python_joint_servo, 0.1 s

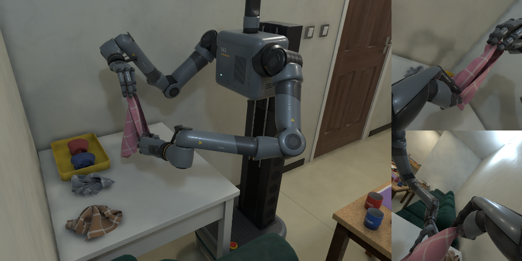R joints 40 16 0 104 83 -94 -35, 559 -33 1131, 1 48 -88, 5 87 48, 0, tips 8 47 121, 23 42 122, 6 56 128, -13 48 121. L joints 17 38 -27 102 113 -41 13, 526 5 963, -33 -93 -15, -94 34 -2, 0, tips 16 -40 124, 24 -50 125, 6 -49 125, -13 -48 121. Torso joints 687. Base. Camera 861 925 1477, -46 -76 -46, -86 51 0
right.servo_j([0.692, 0.287, -0.006, 1.812, 1.451, -1.641, -0.613])
right.gripper.move(0.000)
right.move_thumb(0.008, 0.047, 0.121)
right.move_index(0.023, 0.042, 0.122)
right.move_middle(0.006, 0.056, 0.128)
right.move_ring(-0.013, 0.048, 0.121)
left.servo_j([0.289, 0.657, -0.471, 1.778, 1.965, -0.713, 0.225])
left.gripper.move(0.000)
left.move_thumb(0.016, -0.040, 0.124)
left.move_index(0.024, -0.050, 0.125)
left.move_middle(0.006, -0.049, 0.125)
left.move_ring(-0.013, -0.048, 0.121)
torso.move(0.687)
base.move(0.000, 0.000, 0.000)

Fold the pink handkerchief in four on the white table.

right.servo_j([0.643, 0.276, -0.038, 1.893, 1.341, -1.564, -0.492])
right.move_thumb(0.021, 0.077, 0.104)
right.move_index(0.022, 0.026, 0.113)
right.move_middle(0.006, 0.036, 0.117)
right.move_ring(-0.012, 0.049, 0.121)
left.servo_j([0.276, 0.781, -0.467, 1.874, 1.874, -0.664, 0.295])
left.gripper.move(0.001)
left.move_thumb(0.023, -0.079, 0.102)
left.move_index(0.022, -0.026, 0.112)
left.move_middle(0.006, -0.036, 0.118)
